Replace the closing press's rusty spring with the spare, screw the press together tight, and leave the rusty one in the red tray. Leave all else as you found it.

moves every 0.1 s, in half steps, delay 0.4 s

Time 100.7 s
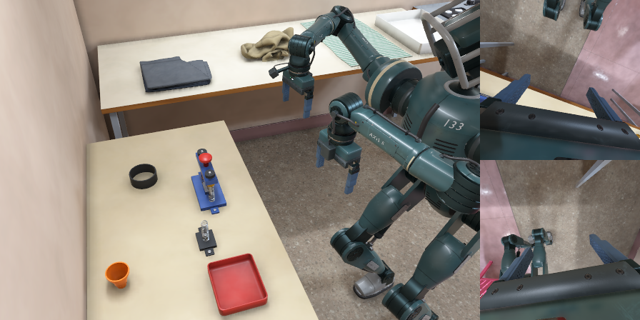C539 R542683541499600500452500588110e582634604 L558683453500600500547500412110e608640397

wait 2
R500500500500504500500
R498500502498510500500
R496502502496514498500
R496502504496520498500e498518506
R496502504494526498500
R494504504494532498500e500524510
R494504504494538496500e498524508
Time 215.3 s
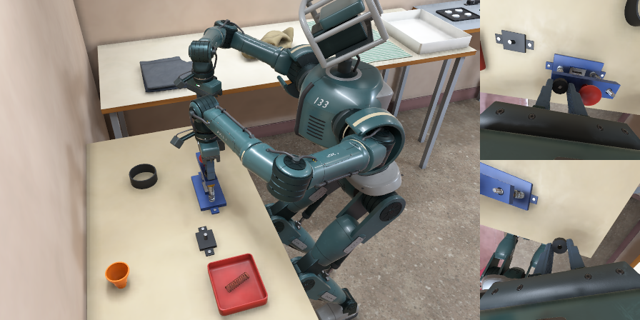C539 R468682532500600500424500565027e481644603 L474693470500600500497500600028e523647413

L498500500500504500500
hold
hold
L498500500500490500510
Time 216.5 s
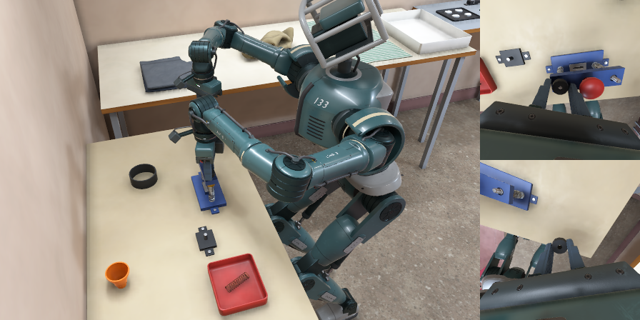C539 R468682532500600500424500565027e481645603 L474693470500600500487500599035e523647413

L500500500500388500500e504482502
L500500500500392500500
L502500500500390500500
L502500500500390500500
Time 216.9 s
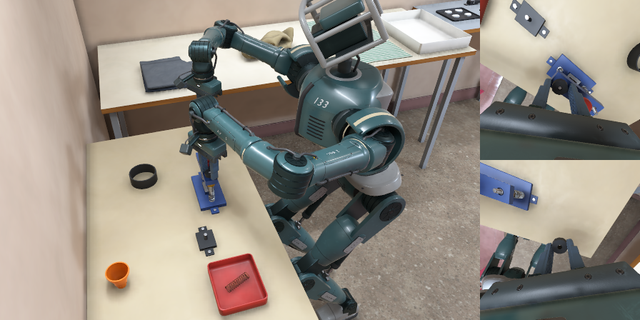C539 R468682532500600500424500565027e481644603 L474693470500600500418500557035e524645413

L500500500500388500500e504482504
L500500500500388500500
L500500500500388500500
L500500500500390500500e502482506
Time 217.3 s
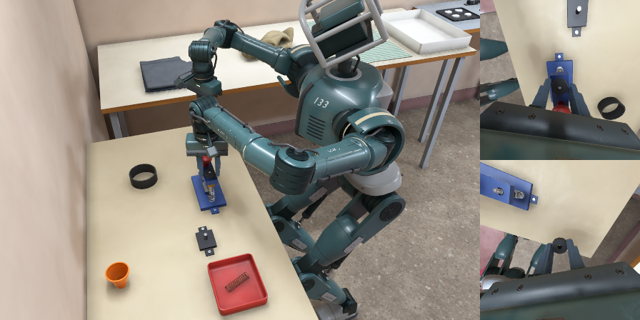C539 R468682532500600500424500565027e481644603 L474693470500600500402500480035e525642414

L500500500500390500500
L500498500500390500500
L500500500500390500500e504482506
L500500500500388500500
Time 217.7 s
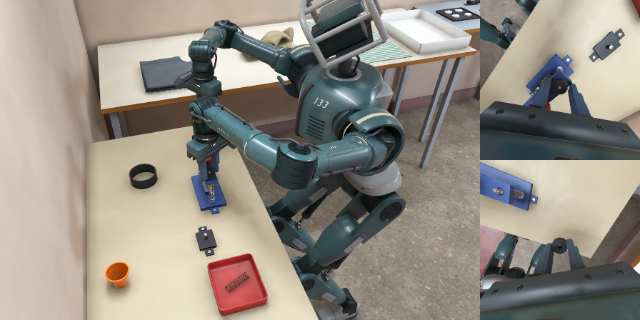C539 R468682532500600500424500565027e481645603 L474693470500600500441500420035e525639414

L500500500500390500500e504478508
L500500500500388500500
L500500500500390500500
L500500500500390500500e504478510
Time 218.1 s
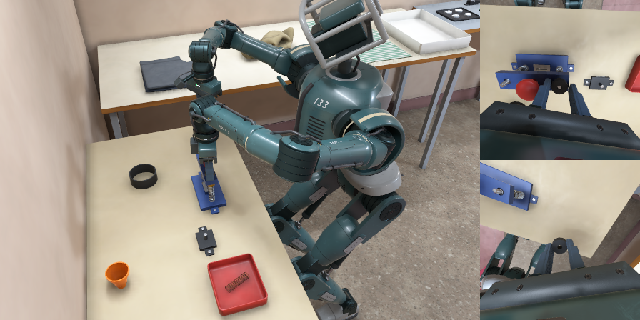C539 R468682532500600500424500565027e481645603 L474693470500600500528500404035e526634416

L500500500500388500500
L500500500500390500500
L500500500500396500500e507478512
L500500500500426500500
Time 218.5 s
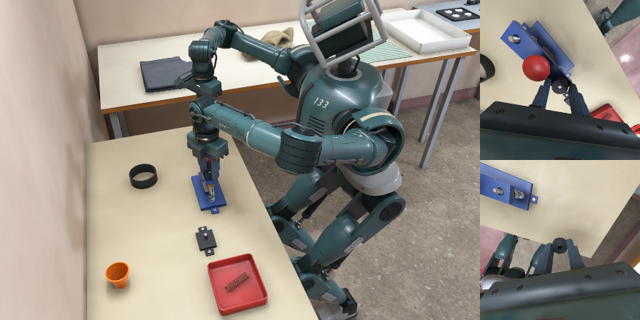C539 R468682532500600500424500565027e481644603 L474693470500600500584500446035e527631417

L500498500500464500485
L500500500500494500500
L500500500500518500500
L500500500500558500500
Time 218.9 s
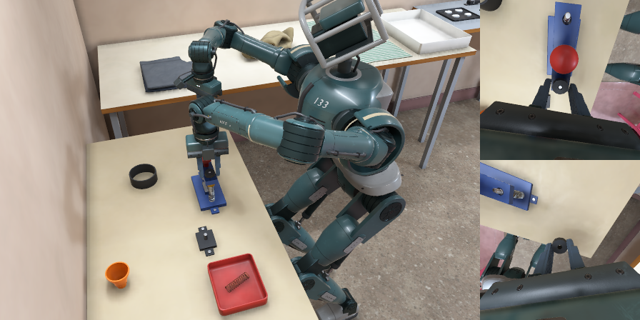C539 R468682532500600500424500565027e481645603 L474693470500600500598500521035e528626419

L500500500500594500500e496518490
L500500500500610500500
L500500500500612500500
L500500500502612500500e496520490
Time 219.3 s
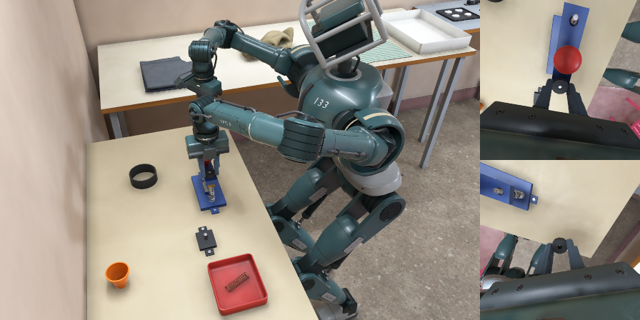C539 R468682532500600500424500565027e481645603 L474693470500600500598500519028e529626419

L500500500502612500500
L500500500500612500500
L500500500500610500500e496518494
L500500500502612500500
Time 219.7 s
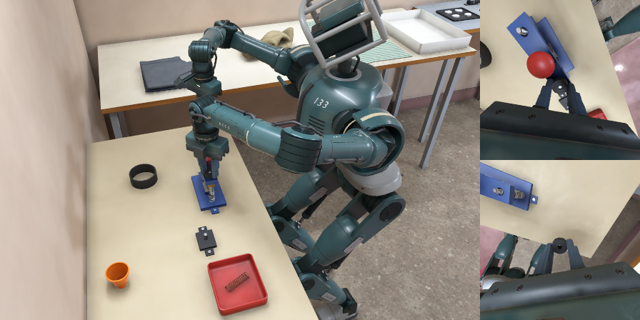C539 R468682532500600500424500565027e481644603 L474693470500600500575500434028e527632417

L500500500502612500500e498516494
L500500500500612500500
L500500498500612500500
L500500498500612498500e496516496
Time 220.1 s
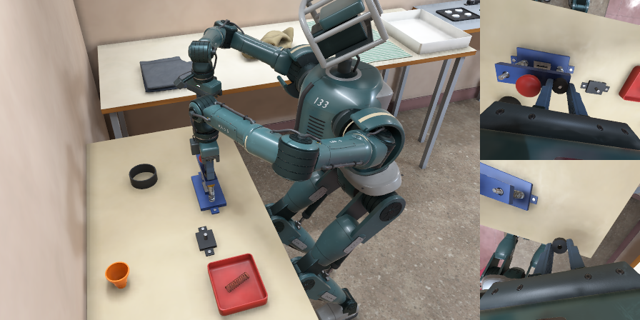C539 R468682532500600500424500565027e481645603 L474693470500600500502500400028e526636415

L500500498500612498500
L500500498500612500500
L500500498500610500500e498512498
L500500498500610500500
